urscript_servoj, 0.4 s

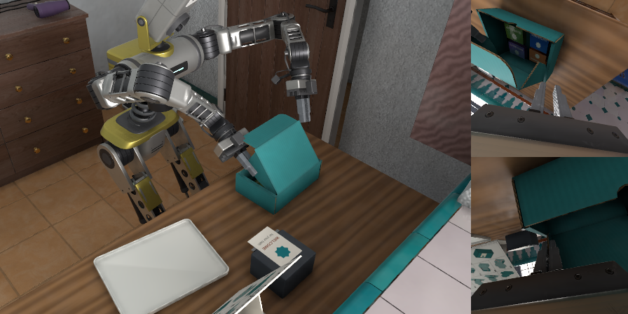R joints 120 12 -132 123 -140 78 137, 489 -75 103, 87 -9 -49, 14 99 5, 2. L joints 104 59 -93 111 -89 63 54, 497 181 161, 43 -34 -83, 8 94 -34, 16. Torso joints 331. Base. Camera 1043 -920 928, -47 64 -61, 79 61 3
servoj([2.1012, 0.2037, -2.3029, 2.1530, -2.4361, 1.3625, 2.3956]) # right
rq_move(250) # right
servoj([1.8119, 1.0258, -1.6282, 1.9365, -1.5533, 1.1004, 0.9433]) # left
rq_move(217) # left
set_torso([0.331])
set_base([0.000, 0.000, 0.0000])

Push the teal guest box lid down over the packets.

servoj([2.1000, 0.2021, -2.3036, 2.1521, -2.4385, 1.3655, 2.3991]) # right
rq_move(255) # right
servoj([1.7390, 0.7703, -1.5537, 1.3590, -1.1078, 1.3444, 0.5438]) # left
rq_move(185) # left
set_base([0.000, 0.000, 0.0003])
